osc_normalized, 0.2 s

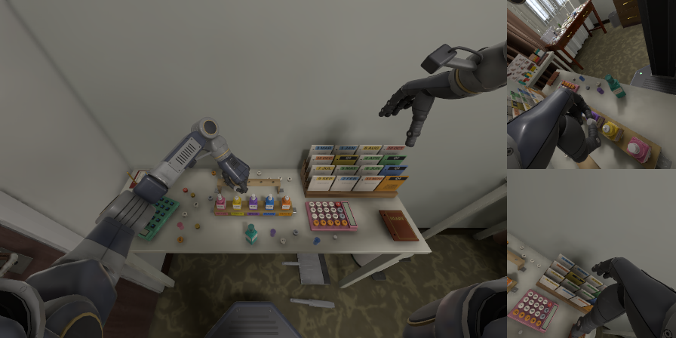R 484 -342 434, 0 0 -100, 100 0 0, 96, tips 15 -12 123, 21 106 124, 4 106 125, -13 107 122, -28 104 102. L 502 61 147, 0 0 -100, 54 84 0, 2, tips 18 -34 106, 19 -57 108, 6 -45 66, -10 -41 59, -22 -40 54. Base. Head 0 48. Camera 113 -1 693, 67 0 -74, 0 -100 0

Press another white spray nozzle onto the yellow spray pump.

[0.000, -0.003, -0.001, 0.000, 0.000, 0.000, -1.00, 0.000, 0.000, 0.000, 0.000, 0.000, 0.000, 0.000, 0.000, 0.000, 0.000, 0.000, 0.000, 0.000, 0.000, 0.000, 0.001, -0.001, -0.151, -0.006, -0.001, -0.130, 0.99, 0.000, 0.000, 0.000, 0.000, 0.000, 0.000, 0.000, 0.000, 0.000, 0.000, 0.000, 0.000, 0.000, 0.000, 0.000, 0.000, 0.000, 0.000, 0.000, 0.000]
